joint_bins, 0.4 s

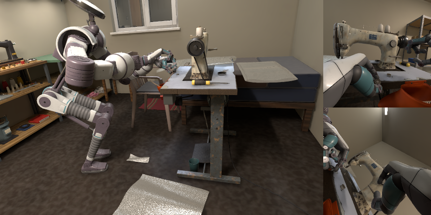R joints 99 77 -78 142 -26 -54 76, 700 -233 867, 86 -7 -51, 48 43 76, 13, tips 24 35 134, 26 82 135, 9 55 93. L joints 64 29 -31 120 47 -46 37, 723 -54 772, 12 -76 -64, -87 23 -43, 7, tips 21 -39 153, 24 -77 155, 9 -56 79. Torso joints 215. Base. Camera 522 -1602 1132, 6 92 -39, 99 -10 -8

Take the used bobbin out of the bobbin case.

128 128 128 128 128 128 128 27 128 128 128 128 128 128 128 128 128 131 127 128 128 128 125 130 0 128 128 128 128 128 128 128 128 128 128 128 128 128
